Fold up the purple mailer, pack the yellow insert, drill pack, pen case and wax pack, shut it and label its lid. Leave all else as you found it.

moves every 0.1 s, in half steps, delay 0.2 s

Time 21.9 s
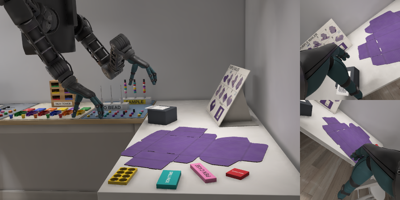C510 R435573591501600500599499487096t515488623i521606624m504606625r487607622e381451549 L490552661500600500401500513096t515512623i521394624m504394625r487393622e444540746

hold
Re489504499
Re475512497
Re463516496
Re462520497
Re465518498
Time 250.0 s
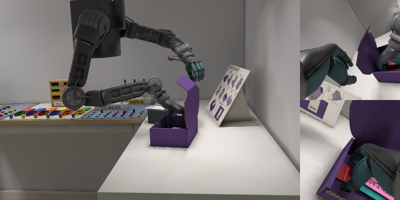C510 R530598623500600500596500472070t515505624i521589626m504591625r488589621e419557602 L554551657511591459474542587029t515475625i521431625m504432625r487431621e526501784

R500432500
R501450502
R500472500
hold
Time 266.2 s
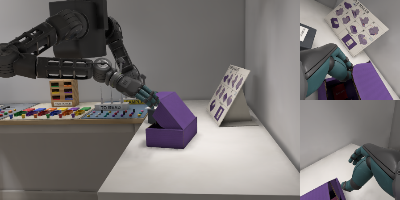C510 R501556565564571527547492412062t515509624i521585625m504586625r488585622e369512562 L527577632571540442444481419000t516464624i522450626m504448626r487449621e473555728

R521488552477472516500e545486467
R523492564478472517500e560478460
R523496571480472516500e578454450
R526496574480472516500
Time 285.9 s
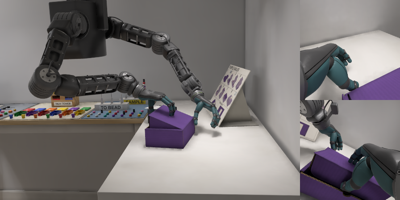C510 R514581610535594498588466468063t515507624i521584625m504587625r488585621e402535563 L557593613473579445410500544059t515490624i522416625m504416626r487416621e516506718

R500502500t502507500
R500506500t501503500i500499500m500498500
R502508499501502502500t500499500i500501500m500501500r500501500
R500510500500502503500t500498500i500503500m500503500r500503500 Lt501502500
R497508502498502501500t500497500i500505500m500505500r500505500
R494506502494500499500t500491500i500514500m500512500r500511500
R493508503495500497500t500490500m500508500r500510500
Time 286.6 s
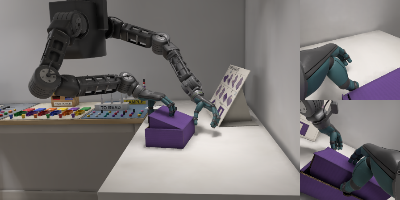C510 R514581610535594498588467467068t515504624i521585625m504588625r488586621e402536563 L557593613473579445410500544060t515491624i522416625m504416626r487416621e516506718

R491510505495500497500t499489500i500507500m500504500
R488516504496500498500t499489499i500501500 Lt500501500
R487520506t499489498i500499500 L498502501t500499500
R487526506496500498500t499491498
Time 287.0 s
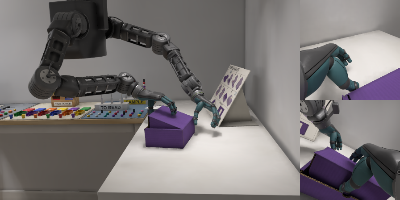C510 R513581610536593495588464468082t516501625i521598625m504598625r488597622e401536564 L557593613473579445410500544061t515492624i522416625m504416626r487416621e516506718

R487532506497500500500t499498500i500498501m500498501r500495500 Lt500498500
R484540505t499503501i500495501m500496501
R488534504t500505501i500496501
R490532503
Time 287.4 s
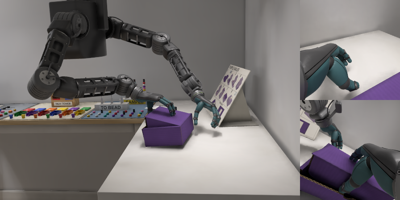C510 R512584610537593493587463469085t515498625i521597625m504598625r488596622e400537565 L558593613473579445410500544060t515491624i522416625m504416626r487416621e516506718

R491532502
R490536503
R490536503
R490534503
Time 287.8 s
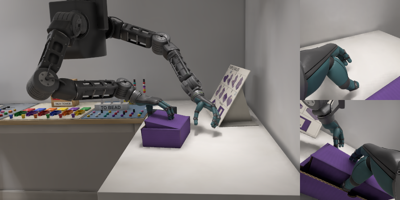C510 R511587611538592493587462469079t515503626i521596626m505598625r488594621e399538566 L558593613473579445410500544059t516490624i522416625m504416626r487416621e516506718

hold
hold
hold
R491522505503496507500
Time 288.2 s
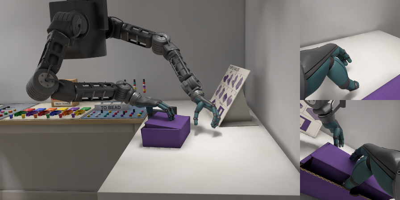C510 R511588610540591492586459470079t516505627i521597626m505600624r488595621e398539567 L558593613473579445410500544059t516490624i522416625m504416626r487416621e516506718

R494516505502492506500
R494510505502492503500
R492506506
R491502507502498503500
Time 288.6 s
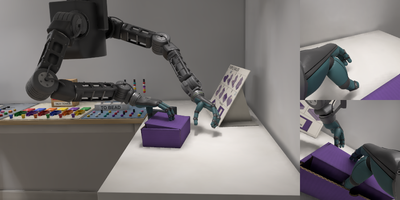C510 R511588610541591492587459472079t517504627i521597626m504599625r487594621e398538567 L557593613473579445410500544059t516490624i522416625m504416626r487416621e516506718

R492498506501498502500
R493496503t499501499i500498500m500497500
R491492502500498500500t500502500m500498500
R490490503r500499500
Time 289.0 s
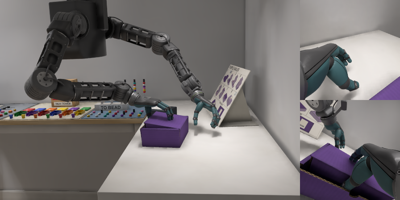C510 R510587611542591493587458473079t515502626i521596626m504597625r488593621e397538566 L557594613473579445410500544059t516490624i522416625m504416626r487416621e516506718

R491490505i500498500m500498500r500499500e499492493
R490490503t500503500i500497500m500498500r500498500e499492493
R488488504t500504500m500498500e497490493
R485490504t500506500i500497501m500497500r500498500
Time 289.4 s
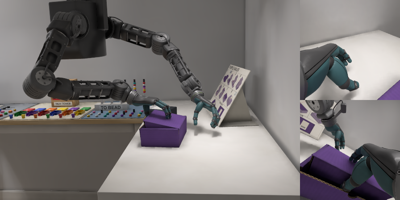C510 R508586612542591493587458473076t515503626i521593626m504595625r488592621e396536565 L557594613473579445410500544059t516490624i522416625m504416626r487416621e516506718

Rt500506500i500496501m500497500r500498500
Rt500506499i500495500m500497500r500498500
Rt500502500i500496500r500498500
R500500500t500498499i500499499m500499500
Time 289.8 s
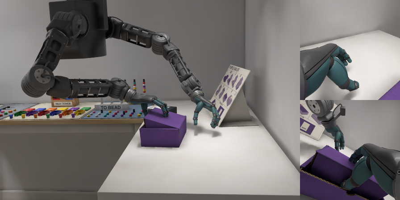C510 R506584613541591493587458473068t515508626i521591627m504592625r488590621e396534564 L557594613473579445410500544059t516490624i522416625m504416626r487416621e516506718

R494494502t500499500i500498500m500498500
R483482504501500502500
R475476507501500504500t500502500i500498500m500498500r500499500
R475484507502500506500m500498500
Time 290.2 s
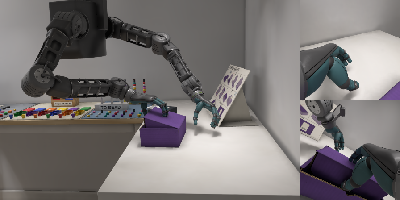C510 R506583613542591493587458473068t515508625i521590626m504591625r488588621e395534564 L557594613473579445410500544059t516490624i522416625m504416626r487416621e516506718

R481496505r500499500
Ri500497500m500497500
Rt500501499
hold
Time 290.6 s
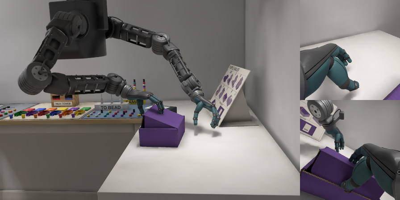C510 R502580614539592494588461473066t515509625i521589626m504590625r488588621e394532562 L557594613473579445410500544059t516490624i522416625m504416626r487416621e516506718

Rt500503500i500496500m500496500
R498502501500498503500t500503500
R496500495502488509500t500501500i500499500m500499500
R495498491504478517500t500498500i500502500m500501500r500501500
R495498491506480523500t500495500i500504500m500503500r500504500
R495502497505490522500t500493500i500505500m500505500r500506500
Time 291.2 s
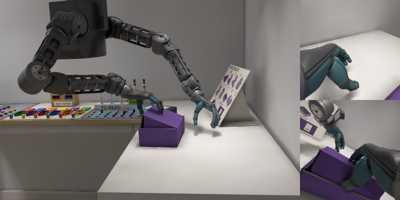C510 R501580614538593495589462475064t515510625i521588626m504590625r488588621e394530560 L557594613473579445410500544059t516490624i522416625m504416626r487416621e516506718

R493506501503498520500t500490500i500508500m500508500r500509500
R491510502504500517500t500492500i500508500m500507500
R491516502504500515500t500494500
R491516502502500509500
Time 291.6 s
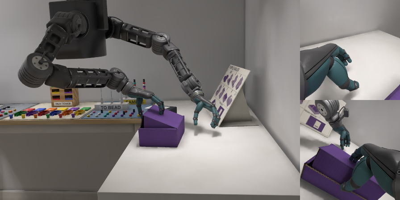C510 R500580613525597501595475483079t515503625i521596625m504597625r488594622e398524555 L557594613473579445410500544059t516490624i522416625m504416626r487416621e516506718

R491518502m499500501
R491522502500500503500m499499501
R494524502i500498500m499497501
R496524501
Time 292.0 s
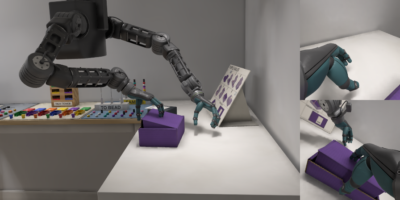C510 R498582613519598502597482483090t515497625i521601625m504602625r488598621e398524555 L557594613473579445410500544059t516490624i522416625m504416626r487416621e516506718

R497522500i500498500m500496501
R497520500i500498500m500495501
R499518498
R498514501m499495500
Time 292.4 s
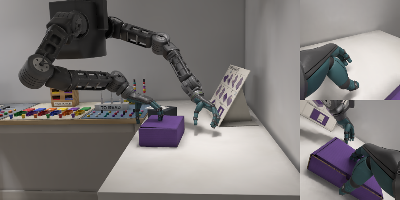C510 R497586614519598502597482483089t515496625i521599625m504602625r488598621e397525556 L557594613473579445410500544059t516490624i522416625m504416626r487416621e516506718

R497512500
Rm499495501
Rm500494501
hold
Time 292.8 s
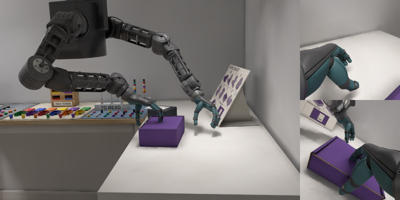C510 R497588614520598502597481483088t515496625i521597625m504601625r488598621e397526557 L557593613473579445410500544059t516490624i522416625m504416626r487416621e516506718

Rm500493502
R498510504 L502496503t499489500i499512501m500511500r500511500
R502510509 L506488508t499488500i499513501m500512500r500512500
R508512519m500493502 L515476516t500489500i500511500m500507500r500510500
R516512533 L522460528t501496499i500502499m500502499
R522514547e530542527 L524446542t500499500i500501500m500502500
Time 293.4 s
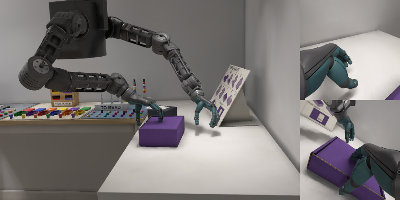C510 R498588614520598501597480483087t515496625i521597625m504600625r488598621e397527557 L558593613473579445410500544048t515485624i521422626m504422626r487422622e516505718

R525514554e533546532 L519432559500500497500t500499500i500503500m500502500
R524514552 L497428564501500494500t500492499i500507499m500503500
R523516551m503497501 L468428562500500487500t500498500i500502500m500501500
R519514543m504497501 L438428554501498479500t500501500i500498500e498526629
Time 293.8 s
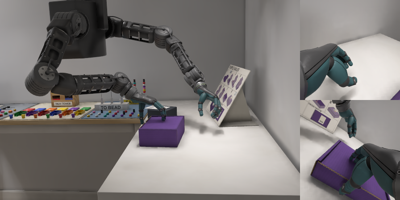C510 R502587620521598500596480482085t515496625i521597625m501597625r488598622e401534562 L562582620474579445410501544035t515478624i521429626m504428625r487428622e521497727

R511512532 L419428547500498472500e486538617
R502502522m505498502 L407428541498498468500e481532595
R495486509m505498502 L400430539498498466500e480524575
R492466496504496505500 L399432537498496466500e483514559
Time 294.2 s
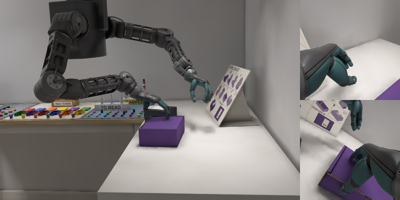C510 R506587627521598501596480482085t515496625i521597625m502597625r488598621e406541568 L553568631486582445410513542032t515476624i521430625m504429625r487428622e521500752

R494446479502494503500m500499500 L399432537498496466500e485510545
R499442457502490506500m498502499 L402438537498498468500e486508537
R510452433505482509500 L403450542501498469500e487512528
R524462412506476511500m498502499 L412474550501498469500e483520529
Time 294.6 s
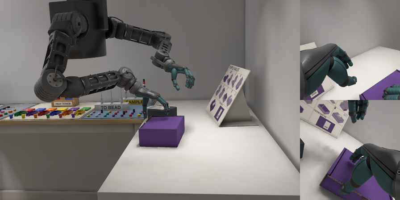C510 R505582627518598503597483484085t515496625i521597625m507595627r488598621e406538565 L535553640508582444415535539032t515477624i521430625m504429625r487428622e518503765

R532470395507470512500 L423506561499498470500e474530538
R536474392507468512500 L435538575499498473500e464536552
R538476388510468512500 L442560585500498474500e457540558
R538476390510470512500 L446568589500498474500e449538558
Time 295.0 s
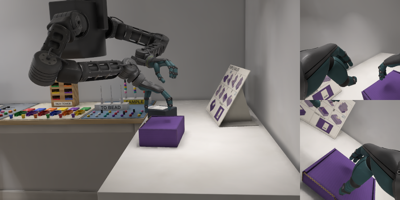C510 R508573611510599508599490499086t515496625i521597625m504597625r488598621e407519551 L518546650527578444424553538032t515477624i521430625m504429625r487428622e514507772

R536478394509470511500 L449570590500498474500
R531480414507474509500 L449568590500498474500
R521486437506480508500 L449570590500498474500
R512492464504486505500 L449570590500496474500e438530550
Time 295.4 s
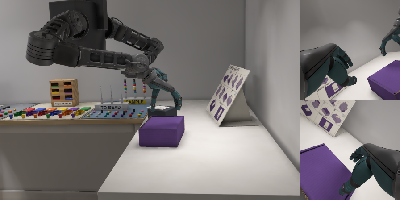C510 R515569589500599514598497520086t515496625i521597625m504597625r488598621e409504544 L508558667541572444434566536032t515477624i521430625m504429625r487428622e505514784

R504498486 L450568591499496473500e430530551
L450566588500498474500e431526545
L452564584500498474500e439522536
L458554572500498477500e449520526
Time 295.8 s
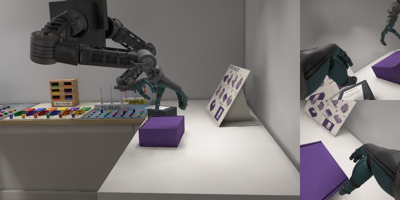C510 R518566580495598517595500530086t515496625i521597625m504597625r488598621e412504544 L500570683553565445444575535032t515477624i521430625m504429625r487428622e492520795

L468540553499498483500e464516513
L482526532500500490500
hold
hold
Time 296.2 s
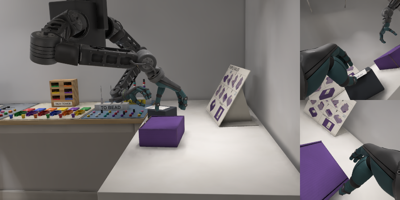C510 R518567580495598517595500530086t515496625i521597625m504597625r488598621e412504544 L490582700564554446458584534032t515477624i521430625m504429625r487428622e482524800

hold
L500500500
hold
R496504495500504500500 L503502498
R490510490500510500500 L508502494
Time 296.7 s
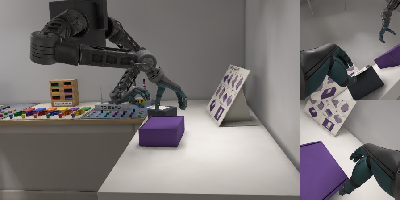C510 R518567581495598517595500530086t515496625i521597625m504597625r488598621e412504544 L489584702565553446460585534032t515477624i521430625m504429625r487428622e481524800

R478520485500520500500 L514504489
R470528478500528497500 L519508485
R462534474500534497500 L522510483
R460536473500538497500 L522508480
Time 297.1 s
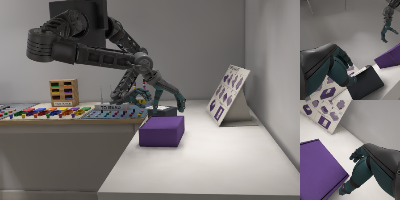C510 R515569578496598517598500521086t515496625i521597625m504597625r488598621e409501544 L491585701565553446460585534032t515477624i521430625m504429625r487428622e482525800

R462538474500538497500 L521508481
R464544478500536497500 L520508484
R469554484500534497500 L517506486
R475566492499532498500 L516506488
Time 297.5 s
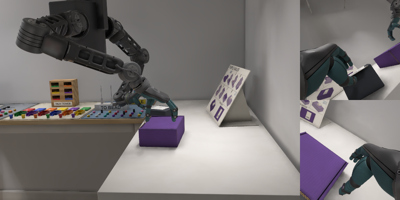C510 R509576574502598517600498499086t515496625i521597625m504597625r488598621e403493543 L495586697565553446460585534032t515477624i521430625m504429625r487428622e483526797

R483570501500526500500 L512506490
R491566507500520500500 L509504493
R498548510
R499532508
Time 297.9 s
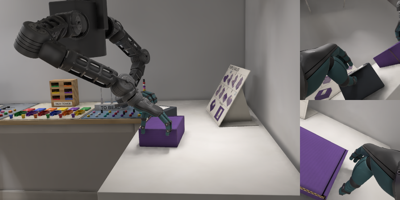C510 R504589572507598517597497476086t515496625i521597625m504597625r488598621e401497544 L499588695565553446459585534032t515477624i521430625m504429625r487428622e484528795

R499514506
hold
hold
hold
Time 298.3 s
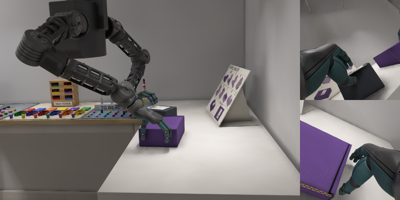C510 R503595573508598516596497473086t515496625i521597625m504597625r488598621e401504545 L499588694565553446460585534032t515477624i521430625m504429625r487428622e485528795

R502500506 Lt500496500i500504500m500505500r500505500
R504500512
R507500525500502500500 Li500504500m500505500r500505500
R507500535 Lt500497500i500504500m500505500r500505500
R509500547500504500500 Lt500497500i500504500m500505500r500505500
